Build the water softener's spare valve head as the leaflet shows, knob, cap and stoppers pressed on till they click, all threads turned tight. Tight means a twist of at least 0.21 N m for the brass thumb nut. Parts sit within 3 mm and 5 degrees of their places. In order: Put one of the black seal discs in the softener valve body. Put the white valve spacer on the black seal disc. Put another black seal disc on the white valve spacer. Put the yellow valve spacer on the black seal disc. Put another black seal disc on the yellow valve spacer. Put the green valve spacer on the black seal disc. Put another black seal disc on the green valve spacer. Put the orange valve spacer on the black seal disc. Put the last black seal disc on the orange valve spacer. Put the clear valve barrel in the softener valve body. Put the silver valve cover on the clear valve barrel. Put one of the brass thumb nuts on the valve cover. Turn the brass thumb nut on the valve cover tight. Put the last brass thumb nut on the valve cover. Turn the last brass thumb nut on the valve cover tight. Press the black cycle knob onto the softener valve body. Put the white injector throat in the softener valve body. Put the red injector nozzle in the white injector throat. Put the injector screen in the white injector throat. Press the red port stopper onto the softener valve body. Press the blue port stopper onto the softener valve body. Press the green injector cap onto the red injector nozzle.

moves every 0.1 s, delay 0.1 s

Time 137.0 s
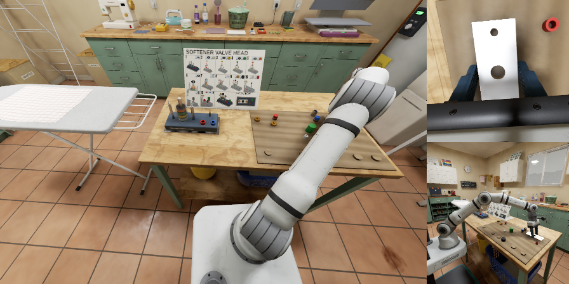C551 R664628392524597499493500400054e589554326

R499498500499500500490
R498488500500500500490
R494477499
R477475499
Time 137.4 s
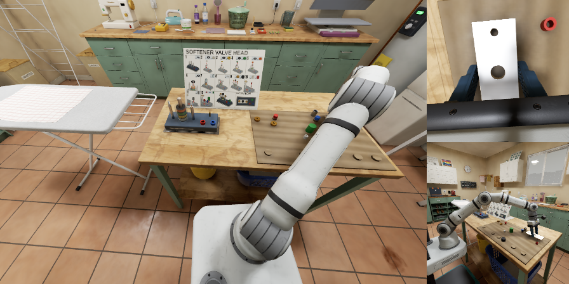C551 R663625392524597498493500400054e588554325

R459481499
R449485499
R447488499
R446489499
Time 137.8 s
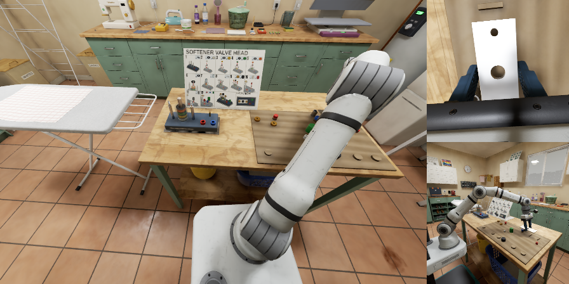C551 R646618392525597498493500400054e578543321

R446489499
R446489499
R446489499
R446488499
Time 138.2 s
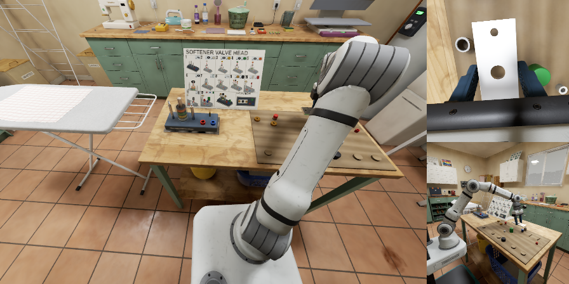C551 R622613391525597498493500400054e564532316

R446488499
R446489499
R446489499
R446488499
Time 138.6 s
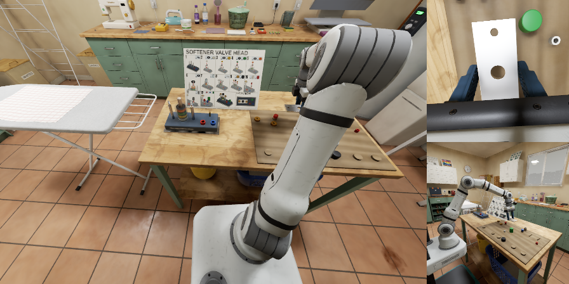C551 R599609390525597498492500400054e553526310

R446488499
R445489499
R445489500
R446489499
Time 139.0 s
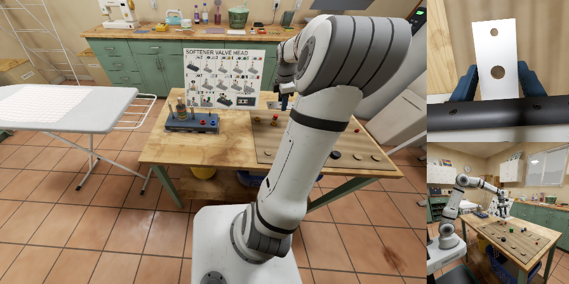C551 R576604390525597498493500400054e543522304

R446489499
R446489499
R445489500
R445489500
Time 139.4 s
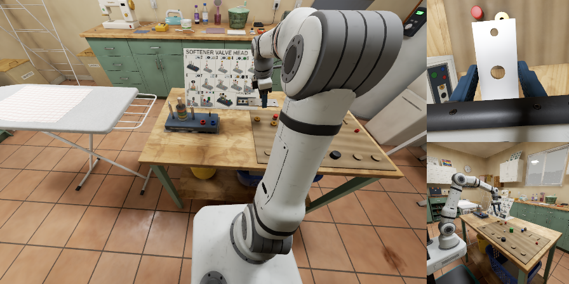C551 R553600389525597498493500400054e536520301

R446489499
R446488499
R446488500
R445489500
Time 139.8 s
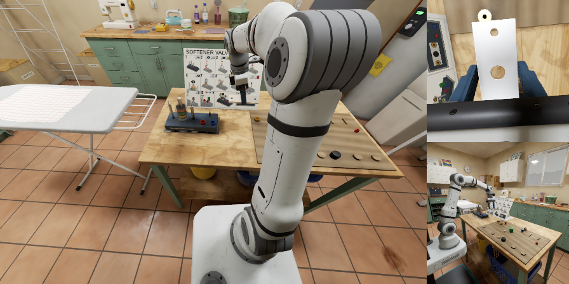C551 R529595388525597498493499400054e530520300

R445490499501500501500
R446489499
R446489499
R446491500
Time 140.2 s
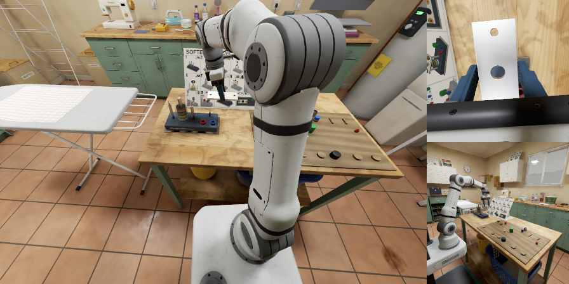C551 R506590388525597499493500400054e523521302

R445492499
R445494499
R446496499
R447498499
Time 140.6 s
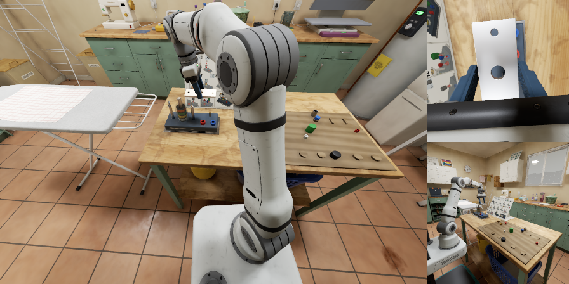C551 R482587387525597498493500400054e514525307

R450499498
R461501499
R475501499
R487500500
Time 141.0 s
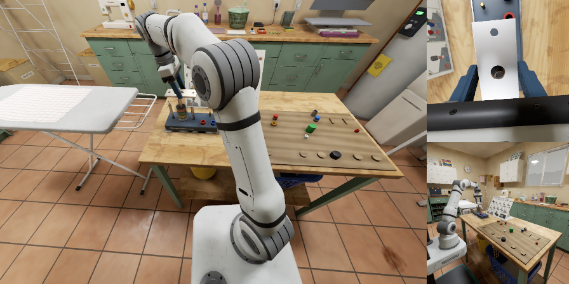C551 R463587387525597498493500400054e503530312

R494499500
hold
hold
hold
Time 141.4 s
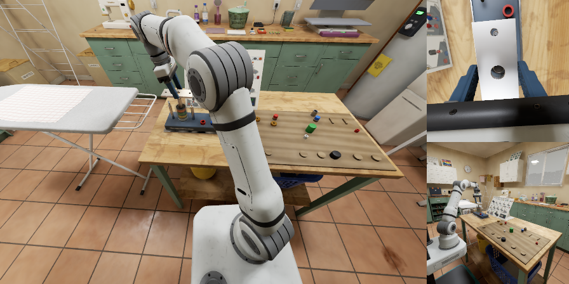C551 R461587387525597498493500400054e501532313

R500507499
R500513499
R500512500
R501509500
